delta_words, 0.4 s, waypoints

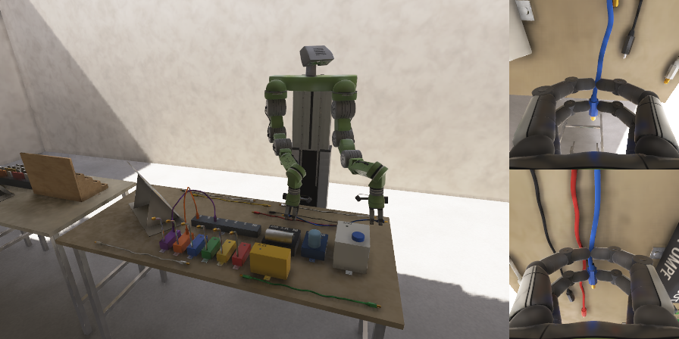R 164 800 1285, -7 100 2, -31 0 -95, 0, tips 19 -12 130, 18 3 130, -18 9 130, -18 -15 131. L 540 757 1155, 8 100 -6, 32 3 95, 0, tips 18 9 130, 18 -6 130, -18 -12 130, -18 12 129. Base. Camera 827, -1 38 93, 100 3 0

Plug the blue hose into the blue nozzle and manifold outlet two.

R right 15 up 85 near 4 tipaway 5 tipleft 16t500518487i500472476m500472478r500530478 L right 27 up 69 away 123 tipnear 20 ccw 3 tipright 9t500481486i500527477m500527480r500474480 B500500500
